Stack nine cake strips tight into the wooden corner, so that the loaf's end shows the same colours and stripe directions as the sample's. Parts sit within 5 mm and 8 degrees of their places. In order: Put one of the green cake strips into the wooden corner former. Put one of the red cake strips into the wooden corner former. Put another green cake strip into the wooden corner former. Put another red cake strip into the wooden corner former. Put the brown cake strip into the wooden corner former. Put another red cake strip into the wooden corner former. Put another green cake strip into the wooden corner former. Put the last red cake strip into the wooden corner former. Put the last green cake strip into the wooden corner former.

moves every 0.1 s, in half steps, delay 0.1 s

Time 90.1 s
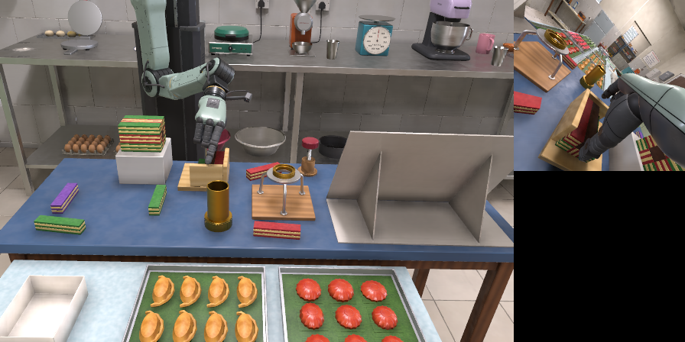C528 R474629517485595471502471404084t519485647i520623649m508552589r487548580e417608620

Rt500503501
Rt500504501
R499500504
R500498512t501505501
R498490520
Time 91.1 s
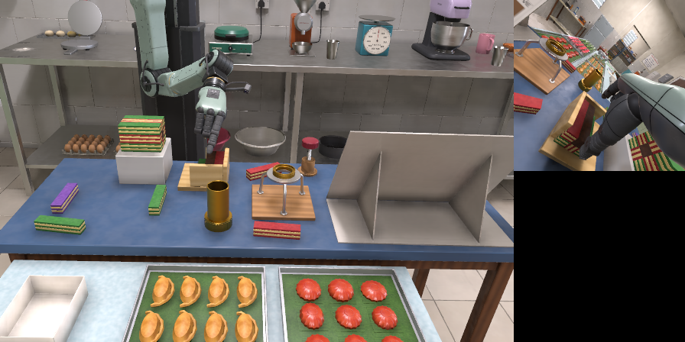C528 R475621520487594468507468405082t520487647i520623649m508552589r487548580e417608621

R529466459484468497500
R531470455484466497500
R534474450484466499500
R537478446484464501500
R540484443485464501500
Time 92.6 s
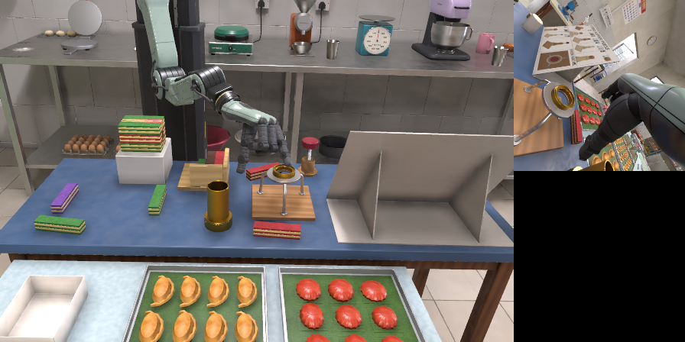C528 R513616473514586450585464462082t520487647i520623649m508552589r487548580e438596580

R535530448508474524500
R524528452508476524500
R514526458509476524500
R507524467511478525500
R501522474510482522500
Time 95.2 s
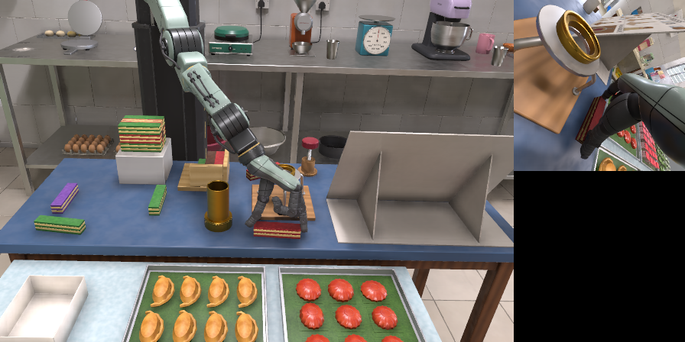C528 R519642455497593464600500491076t519491648i520620650m508552589r487548580e453562547

Rt500513503i500484503
Rt500514503i501483503m500500496r500500496
R498496500t500515503m500500496r500500497
R498490500i501485502m500500496r500500497
R500480500m500500496r500501497
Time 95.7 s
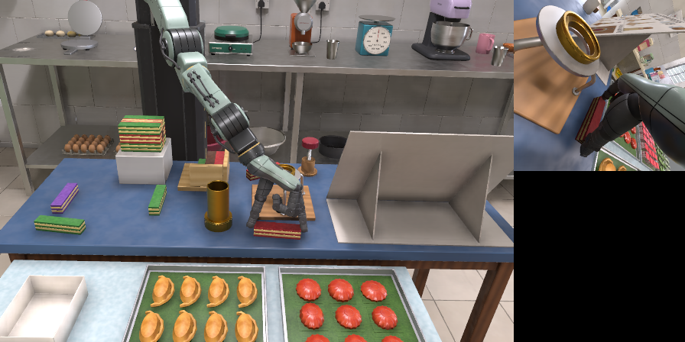C528 R519642455497593464600500491074t520492649i520617651m508553582r487548574e452563547

R502470498
R506462501498502498500m500500497r500501497
R507456504495506495500m500501497r500501497
R504454509493510493500
R503452515492512490500m500501498r500501498
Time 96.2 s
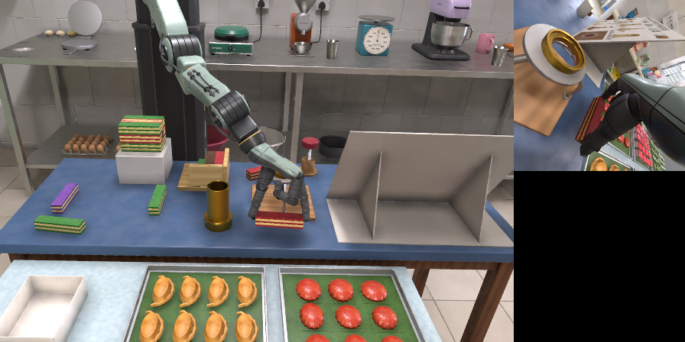C528 R521632455499593462599497488074t520492649i520617650m508553577r487550569e450571553

R502454521492514488500
R499456528493516486500
R493456533491518484500
R484456540491520484500
R475458544493522484500
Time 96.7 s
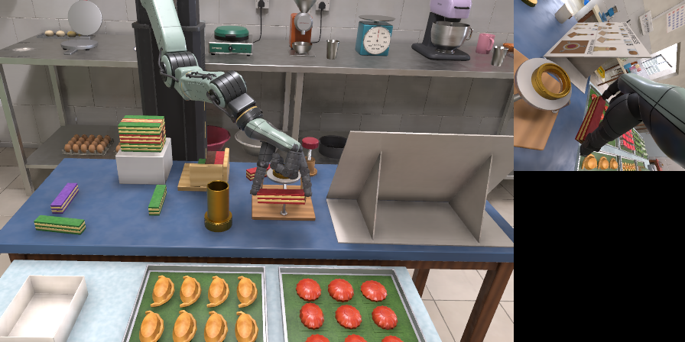C528 R520619463504589455595482474074t520492649i520617650m508554576r487551567e445587568

R462462550493526482500
R448466555495528483500
R437474559498532487500
R433484562500534490500
R430494566502536492500
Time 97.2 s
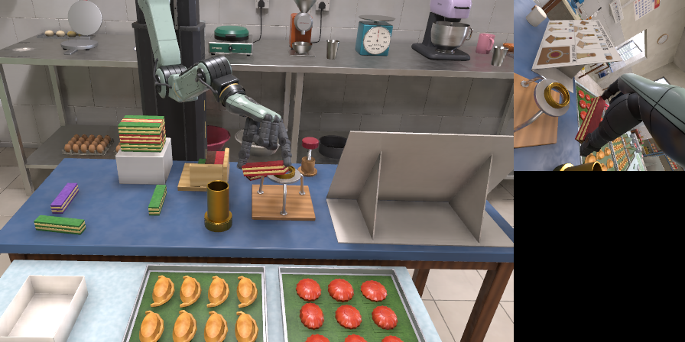C528 R506609477505586450581467451074t520492649i520617650m508554576r487551567e434600589

R432500568503538495500
R433504570505538497500
R437506571505536497500
R439508570506536499500
R443512564510538502500
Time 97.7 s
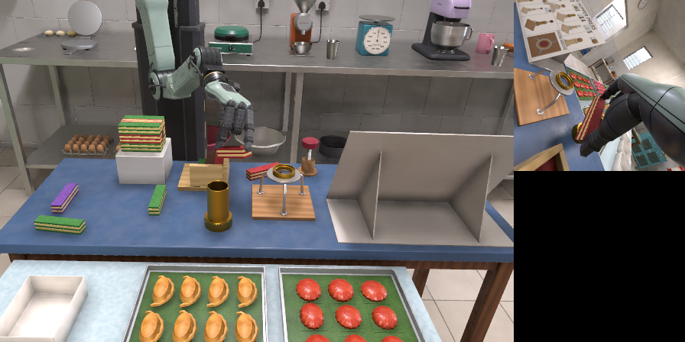C528 R487610497493588453558465426074t520492649i520617650m508554576r487551567e425607608

R448516557513536505500
R451518550517534507500
R455520544519534508500
R461522541519532508500
R466522540521532508500
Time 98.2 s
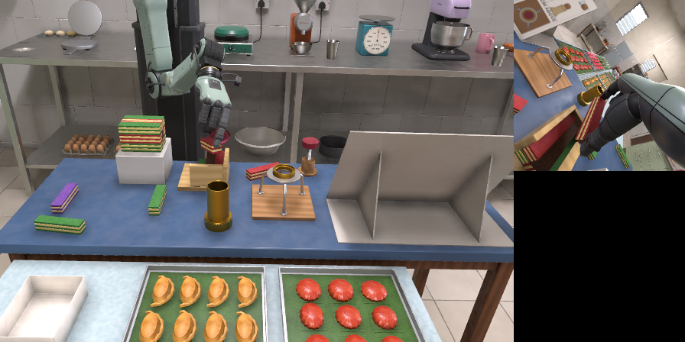C528 R472614512477593470531477408074t520492649i520617650m508554576r487551567e422608613

R470524541523532509500
R476524538520528510500
R483524533518524510500
R489524526515520507500
R497528518511514504500
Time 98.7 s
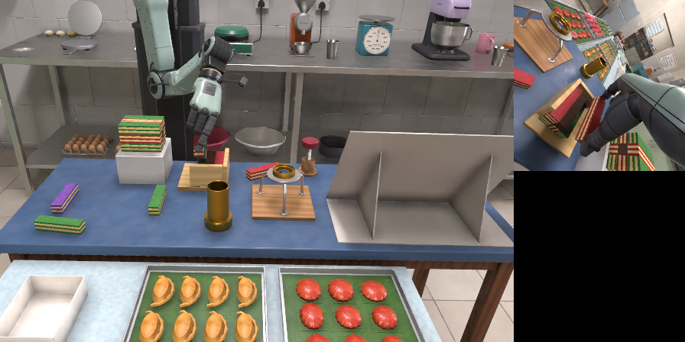C528 R465620523466594493507495400074t520492649i520617650m508554576r487551567e425607611

R502524509507508504500
hold
R502502500
hold
hold
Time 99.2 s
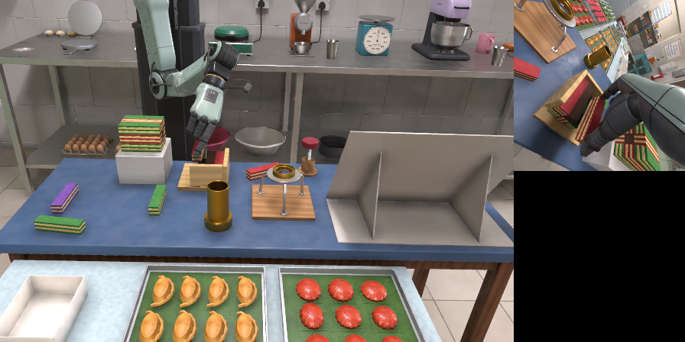C528 R465624525464593499501499400074t520492649i520617650m508554576r487551567e426607611

R500516498
R503532496
R507532497
R508522500
R508512500
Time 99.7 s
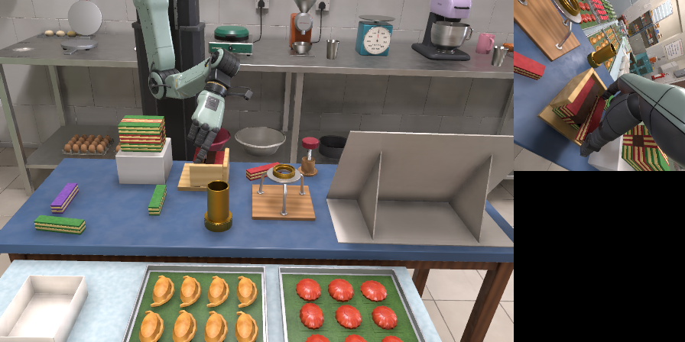C528 R466631524464593499501500400074t520492649i520617650m508554576r487551567e425607612

R508506502
R506502501
hold
hold
Rt500511502i500488502r500501500
R500500500t500504501i500496501
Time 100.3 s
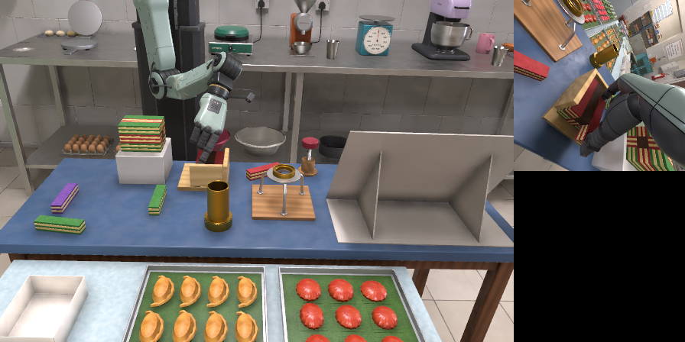C528 R467631525464593499501499400074t520492649i520617650m508554576r487551567e426607612

Rt500499500i500501500r500499500
Rr500499500
hold
Rt500499500i500501500
Ri500502500
